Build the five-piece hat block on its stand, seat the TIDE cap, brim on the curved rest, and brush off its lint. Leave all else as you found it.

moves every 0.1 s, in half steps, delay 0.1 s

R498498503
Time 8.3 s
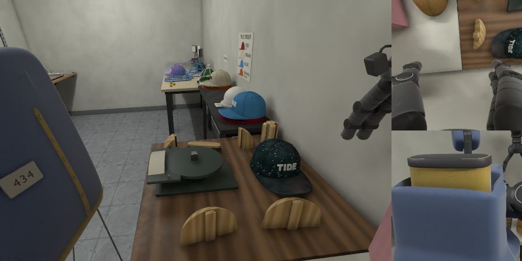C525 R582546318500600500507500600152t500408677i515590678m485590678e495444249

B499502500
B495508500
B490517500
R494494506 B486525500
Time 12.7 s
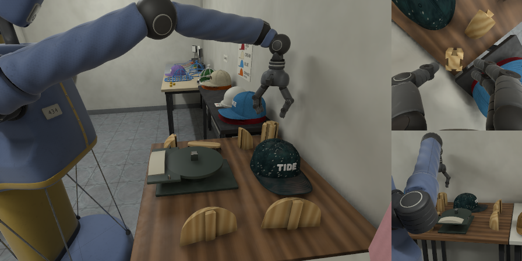C525 R584578460499600500424500565074t500450677i515546678m485546678e475487418

Rt500503500i500498500m500498500
R497498501t500514498i500492499m500492499
Rt500499500i500505500m500505500
R496496502
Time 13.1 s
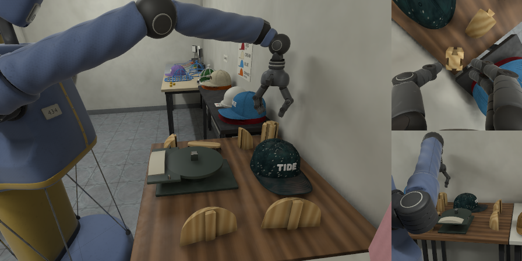C525 R584578460500600500424500565058t500459676i515540677m485540677e475487417

R494496501t500494501
hold
hold
hold
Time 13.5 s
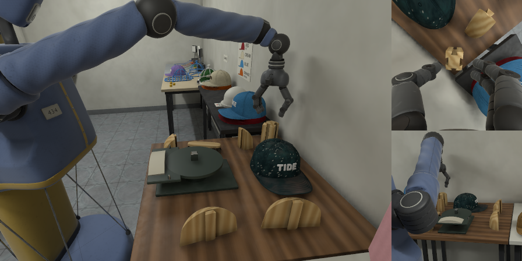C525 R584577460500600500424500565069t500453677i515545678m485545678e475486417

R491498511498508499500
R485498524498518499500
R479498534500528500500
R478498536500534500500
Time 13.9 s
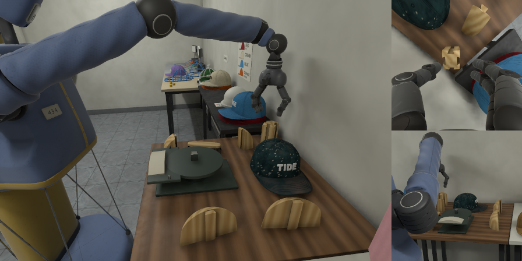C525 R582577464500600500432501574069t500453677i515545678m485545678e475487419

R478498538500538500500e497518531
R478500538500540500500e494514532
R477500537500538500500e494508529
R479498534500538500500e495512527
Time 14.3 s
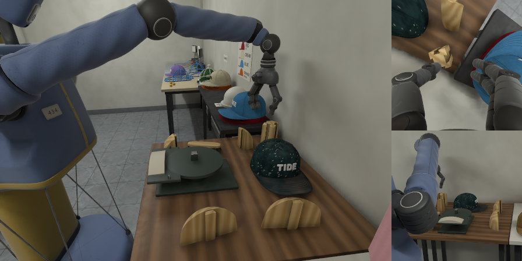C525 R578578472500600499455501590069t500453677i515545678m485545678e473488423

R478496536500538500500e495514530
R480498532500534500500e497518527
R488500519500520500500e498514518
Re501514510
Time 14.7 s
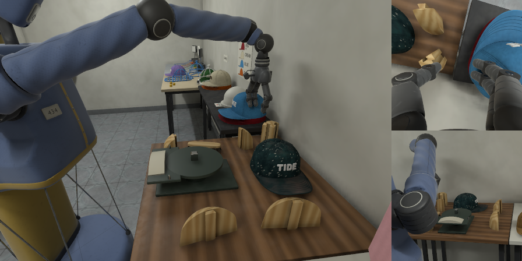C525 R575578478500600499477501597069t500453677i515545678m485545678e472488426

R497498498
hold
hold
hold
R505500484500486500500
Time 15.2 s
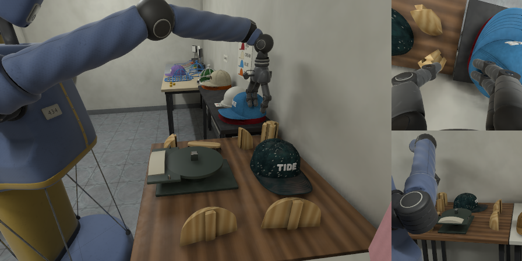C525 R575578478500600499477501597069t500453677i515545678m485545678e472488427

R515504469500472500500
R521508454502460501500
R525508449502450501500
R528508447501444498500
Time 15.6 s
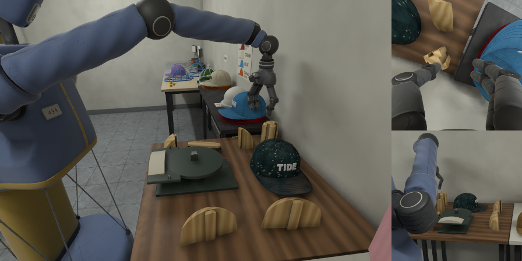C525 R580579470499600500451500587069t500453677i515545678m485545678e473487422

R527508449501446498500
R524506454501456498500e512514481
R517506466501468498500e514528492
R509502482500482500500
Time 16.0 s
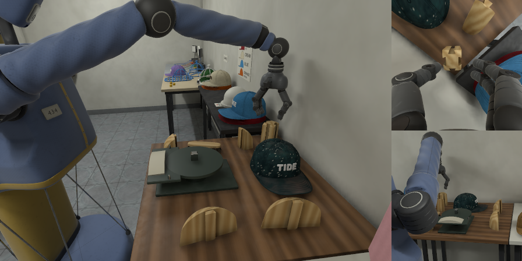C525 R585581461500600500427500569069t500453677i515545678m485545678e474486418

R501498494
hold
hold
R496518500
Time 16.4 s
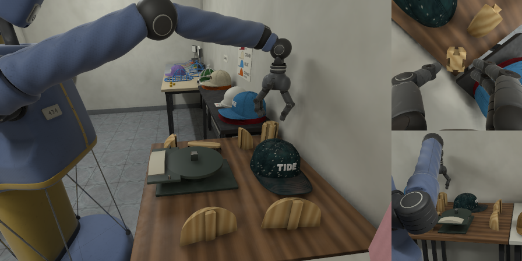C525 R585581460500600500424500565069t500453677i515545678m485545678e475488417

R496538500
R497552498
R498552499t500504500i500496500m500496500
R497544501t500505500i500495500m500495500
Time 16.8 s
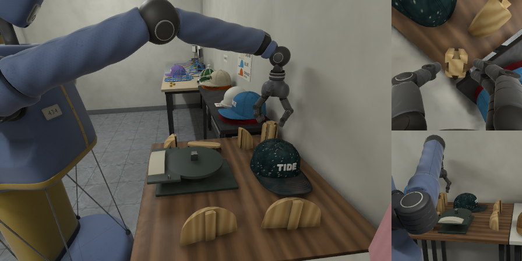C525 R585591459499600500424500565069t500454677i515545678m485545678e477492415

R496532502501500498500t500505500
R496520502t500505500i500495500m500495500e513532498
R496510500t500505500i500496500m500496500e511534505
R497504501t500505500i500496500m500496500
